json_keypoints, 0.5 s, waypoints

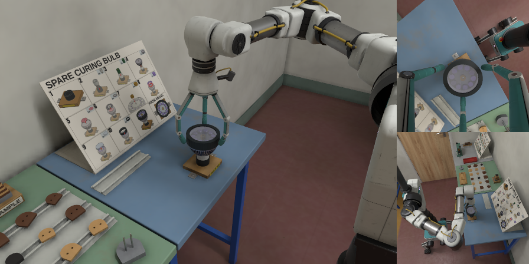R 496 -98 119, 0 0 -100, -48 88 0, 106, tips 0 -59 199, 51 30 200, -52 30 200. Base. Camera 100 528 644, 45 -69 -57, -83 -55 0
{"arm": {"points": [495.9, -98.1, 238.6, 525.8, -153.2, 118.4, 465.2, -42.4, 118.9], "thumb": [0.0, -59.4, 199.3], "index": [51.3, 30.1, 199.7], "middle": [-51.6, 30.1, 199.7]}, "base": [0.0, 0.0, 0.000]}

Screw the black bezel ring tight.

{"arm": {"points": [495.2, -98.4, 238.9, 557.2, -86.7, 118.9, 433.3, -109.5, 118.8], "thumb": [0.0, -58.8, 199.3], "index": [50.5, 29.1, 199.7], "middle": [-51.2, 29.8, 199.7]}, "base": [0.1, 0.0, 0.000]}
